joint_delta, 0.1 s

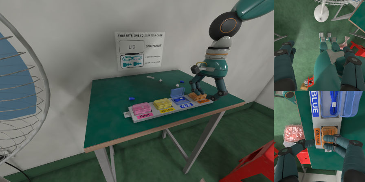R joints 87 116 -119 125 88 -50 48, 211 -478 27, -9 4 -100, 89 -45 -10, 20, tips 0 -20 130, 12 17 129, -12 17 129. L joints 152 79 -109 138 -49 76 -15, 259 170 317, 0 0 -100, 0 -100 0, 126, tips 0 75 145, 12 -74 147, -12 -74 147. Torso joints 472. Base. Head -45 31. Camera 171 -63 247, 61 -61 -51, -71 -71 0

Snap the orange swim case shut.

R495492495497497510504502t500500500i500501501m500501501 L500499500499500500500500 B500500500
